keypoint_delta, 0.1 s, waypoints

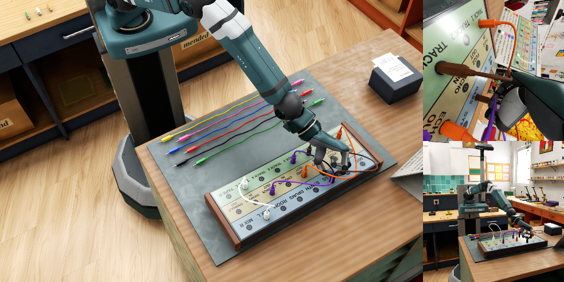R 256 1053 611, 5 67 -74, 100 0 6, 0, tips 19 38 106, 19 54 109, 6 45 63. Base. Camera 1147, -6 81 58, 100 7 0

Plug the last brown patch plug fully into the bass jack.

R499500501497499499506499500t499491501i499511498m500499509 B500500500
